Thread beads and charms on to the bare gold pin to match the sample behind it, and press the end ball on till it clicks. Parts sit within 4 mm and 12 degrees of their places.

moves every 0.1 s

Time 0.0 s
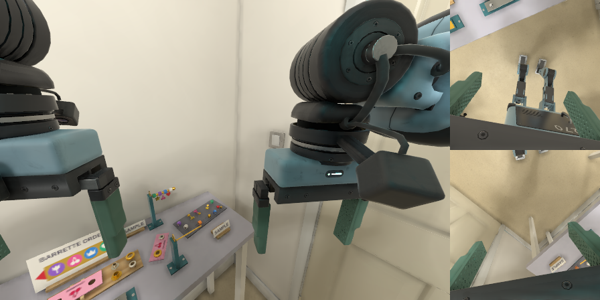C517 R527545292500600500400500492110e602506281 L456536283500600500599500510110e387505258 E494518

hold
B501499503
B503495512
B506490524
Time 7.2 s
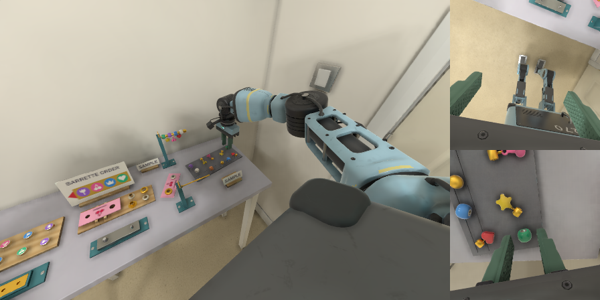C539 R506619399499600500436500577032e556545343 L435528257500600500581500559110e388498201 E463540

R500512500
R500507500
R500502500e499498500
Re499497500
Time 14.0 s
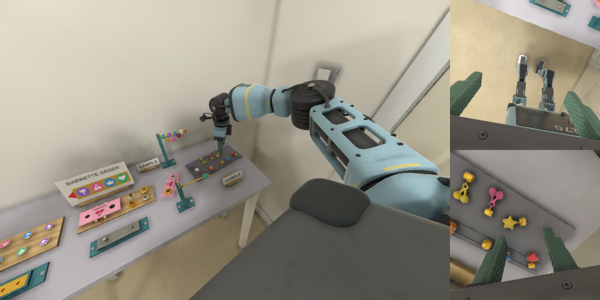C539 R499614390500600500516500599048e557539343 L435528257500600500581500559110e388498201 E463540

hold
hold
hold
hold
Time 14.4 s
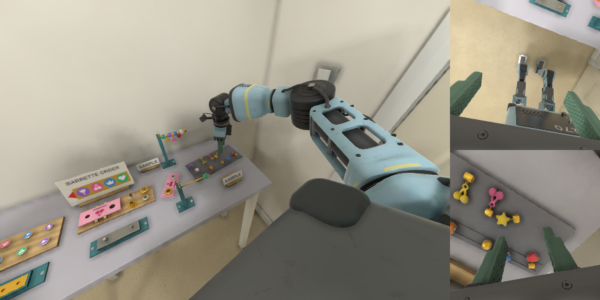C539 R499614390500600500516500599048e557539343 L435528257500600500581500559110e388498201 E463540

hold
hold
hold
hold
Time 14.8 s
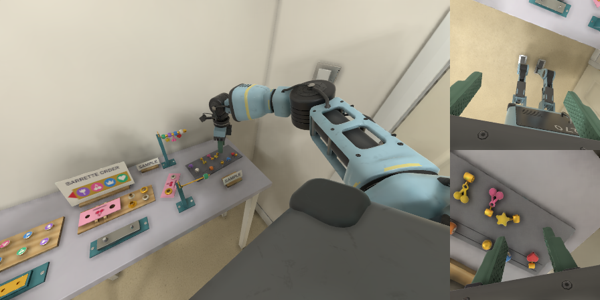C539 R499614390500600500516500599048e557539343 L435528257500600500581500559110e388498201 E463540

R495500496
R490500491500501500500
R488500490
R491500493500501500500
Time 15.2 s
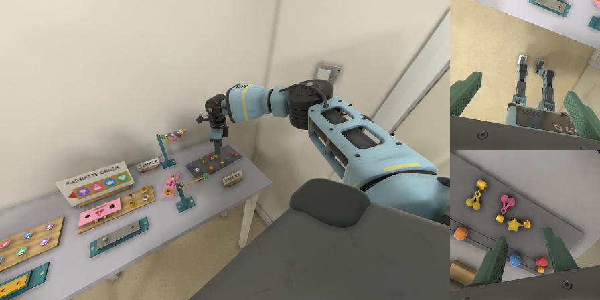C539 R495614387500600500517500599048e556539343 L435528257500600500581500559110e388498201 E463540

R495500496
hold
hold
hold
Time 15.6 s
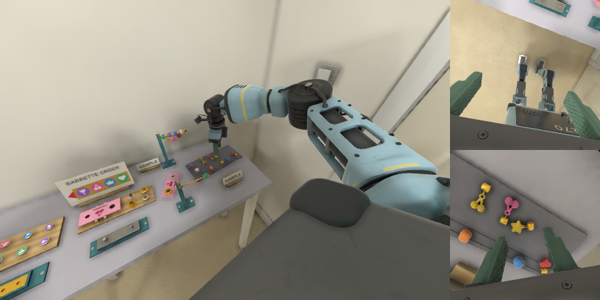C539 R494614387500600500517500598048e555538343 L435528257500600500581500559110e388498201 E463540

hold
R500502500
R500509499500501500500
R500517498
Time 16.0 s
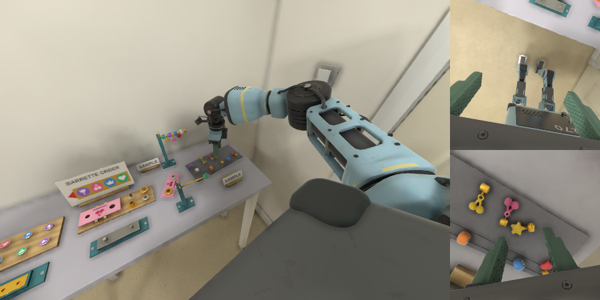C539 R494617386500600500518500598048e555539343 L435528257500600500581500559110e388498201 E463540

R500519498500501500500
R500516499
R500509500
hold
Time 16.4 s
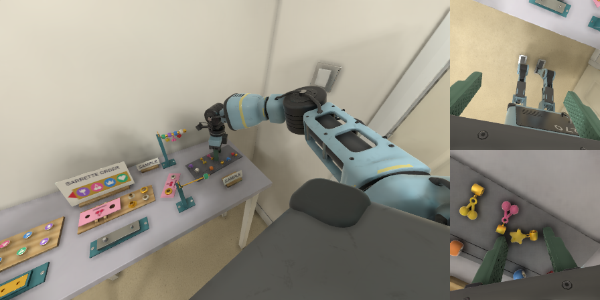C539 R494623386500600500519500598048e554543343 L435528257500600500581500559110e388498201 E463540

hold
hold
hold
R500500500500500500483
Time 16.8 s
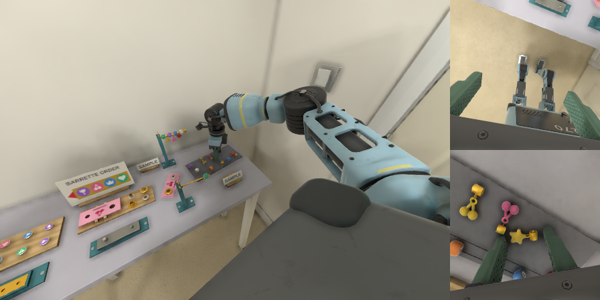C539 R494622386500600500519500598048e554543343 L435528257500600500581500559110e388498201 E463540

hold
hold
R500500500500500500494
hold
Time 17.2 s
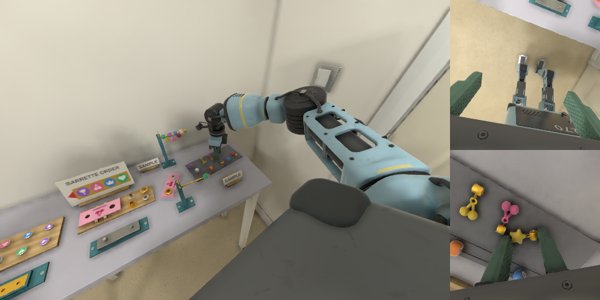C539 R494622386500600500519500598034e554543343 L435528257500600500581500559110e388498201 E463540

hold
hold
R500491498
R500479496500498500500
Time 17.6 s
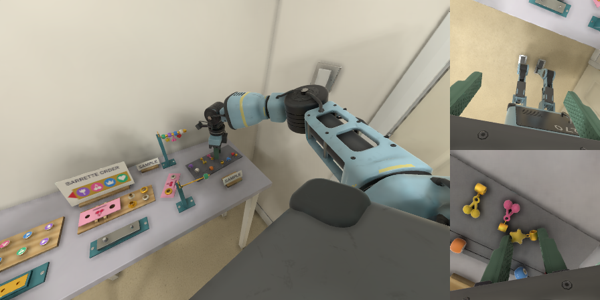C539 R494620385500600500518500598034e555542343 L435528257500600500581500559110e388498200 E463540

R502473483500491500500
R505473465500482500500e526478498
R507477453500476500500e529479497
R507481447500473500500e528483496
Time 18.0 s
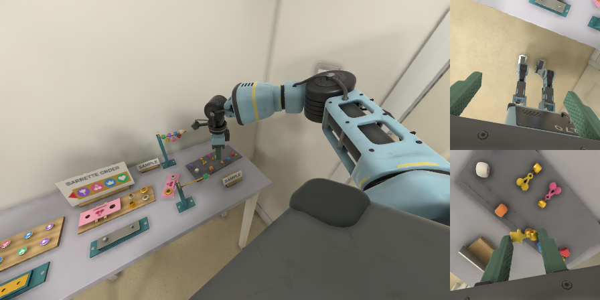C539 R496609369499600501490499599034e564533342 L435528257500600500581500559110e388498201 E463540

R508484445499472500500
R508483445499472500500
R506484447499473500500
R503486450499475500500
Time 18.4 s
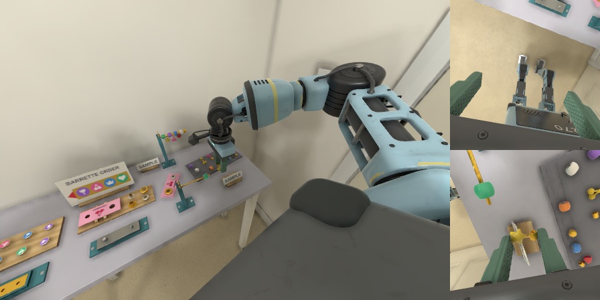C539 R498601346498600500451499587034e574529340 L435528257500600500581500559110e388498201 E463540

R496490462499482500500e498493499
R488496476499492500500e488492500
R488499488499498500500
hold
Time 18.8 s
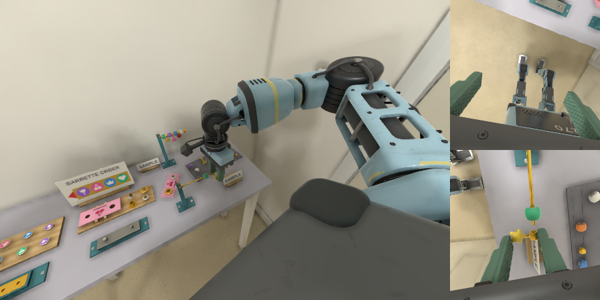C539 R495600336499600499440500580034e571526340 L435528257500600500581500559110e388498201 E463540

hold
hold
hold
hold
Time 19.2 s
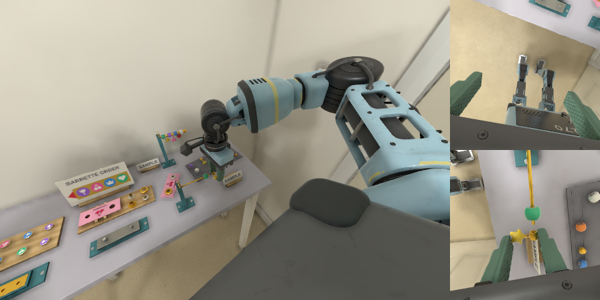C539 R495599337498600499441500580034e571526340 L435528257500600500581500559110e388498201 E463540

hold
hold
R499500499
R496500499
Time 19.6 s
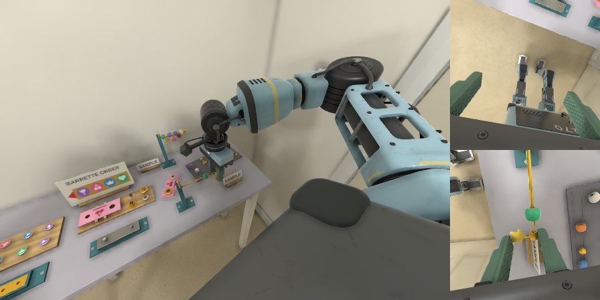C539 R494600336498600499441500580034e571526340 L435528257500600500581500559110e388498201 E463540

R495500498
R495500498
R495500497501500500500
R495499497
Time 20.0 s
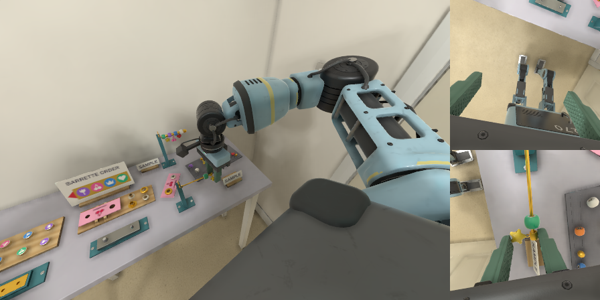C539 R492600335499600500441499580034e568526340 L435528257500600500581500559110e388498201 E463540

R495499497
R495500497
R495501497502500501500
R495501498507500504500
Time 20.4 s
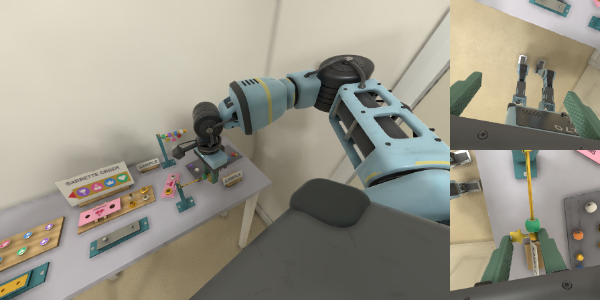C539 R490600334497600503441496580034e566526340 L435528257500600500581500559110e388498200 E463540

R496501499512500507500
R497502500514500508500
R496502500515500508500
R496502499515501508500
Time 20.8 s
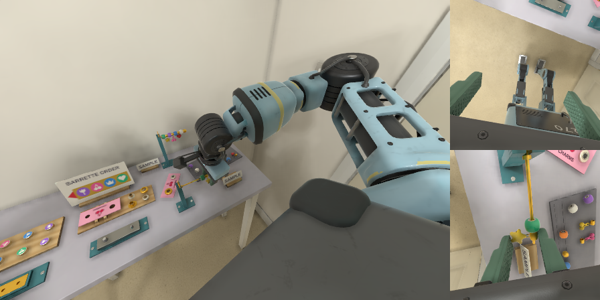C539 R488600334486596524443472577034e568525340 L435528257500600500581500559110e388498201 E463540

R496502499515501508500
R496502500515500508500e497499501
R496501500514500508500e495499501
R496501500513500508500
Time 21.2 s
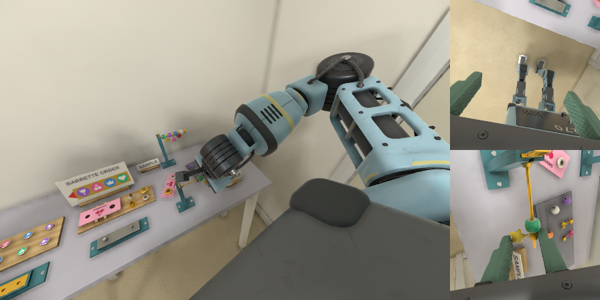C539 R487601333475586544448449569034e566525340 L435528257500600500581500559110e388498201 E463540

R497501500510500506500
R498500500505500503500
hold
hold
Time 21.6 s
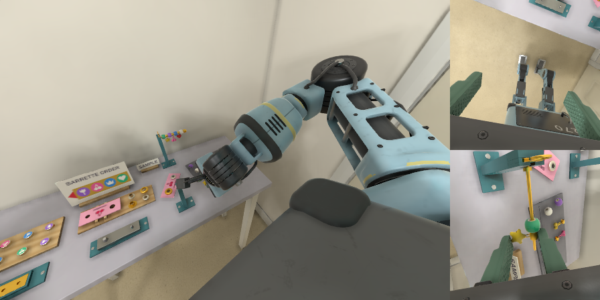C539 R486601333471582550450443565034e564526341 L435528257500600500581500559110e388498201 E463540

R500501501500500500514
hold
hold
hold
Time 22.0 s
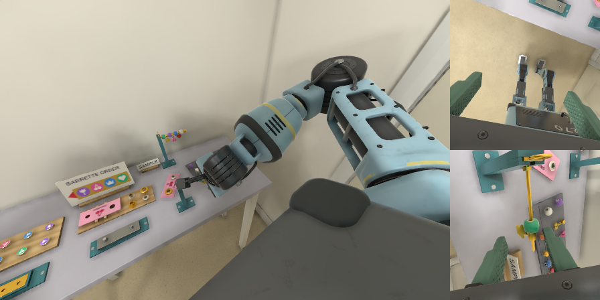C539 R486601333471582550450443565048e565526341 L435528257500600500581500559110e388498201 E463540

R501499500
R506495502499500499500
R513491505498498497500
R513497520496495493500
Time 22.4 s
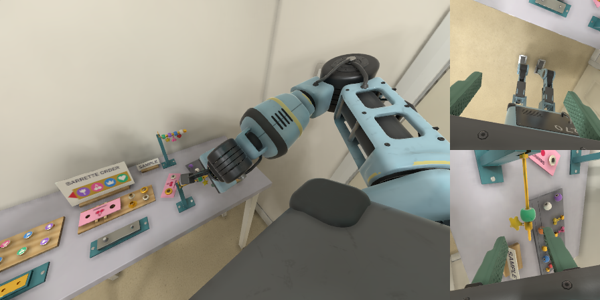C539 R490599335473584547446446565048e569525340 L435528257500600500581500559110e388498201 E463540

R509507537493492488500
R496515545491489484500e495495499
R481518542491487482500
R468518536493486481500
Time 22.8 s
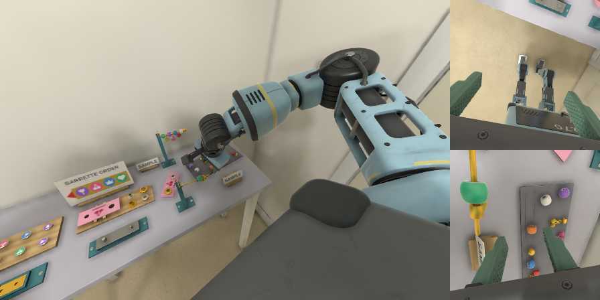C539 R486604354488594533426470560048e567523339 L435527257500600500581500558110e388497200 E463541

R460516530495486481500e439514503 Le499499500
R459516525496487482500e437521499
R460516521497488484500e437521493
R467513514498491488500
